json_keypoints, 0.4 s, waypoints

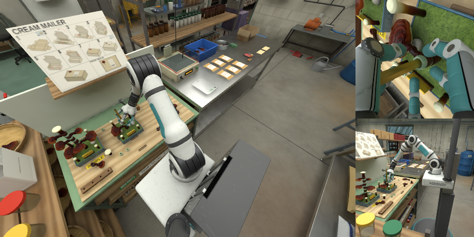R 610 29 131, 7 67 -74, -65 -54 -54, 51, tips 0 -34 147, 31 -10 146, 20 27 147, -20 27 146, -32 -10 147. Base. Camera -8 132 856, 39 -43 -81, -74 -67 0
{"arm": {"points": [602.5, -51.0, 220.4, 633.2, 48.2, 150.5, 587.5, 9.9, 112.1], "thumb": [0.0, -33.8, 146.6], "index": [31.1, -10.4, 146.5], "middle": [19.8, 26.7, 146.7], "ring": [-20.0, 26.7, 146.3], "little": [-32.0, -10.5, 146.7]}, "base": [0.0, 0.0, 0.000]}

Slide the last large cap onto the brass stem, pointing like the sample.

{"arm": {"points": [599.3, -71.5, 247.7, 635.3, 30.9, 181.4, 580.3, -14.4, 135.7], "thumb": [0.0, -42.0, 146.6], "index": [39.6, -13.4, 146.6], "middle": [24.1, 34.0, 146.8], "ring": [-24.2, 34.0, 146.4], "little": [-39.3, -12.5, 146.7]}}
